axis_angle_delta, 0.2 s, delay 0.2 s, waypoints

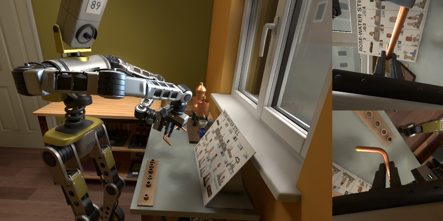R 453 61 177, -29 5 -95, -94 18 30, 10. L 471 163 170, 95 11 -27, -28 5 -96, 10. Base. Camera 695 -657 579, -31 88 -36, 94 34 2

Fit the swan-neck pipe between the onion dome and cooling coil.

right position: 0.0 0.0 0.0; rotation: 0.99 -0.14 0.02 0.1; gripper: 3.1
left position: -0.1 0.0 0.0; rotation: 0.29 0.71 0.65 0.7; gripper: 0.0
base: 0.0 0.0 0.0
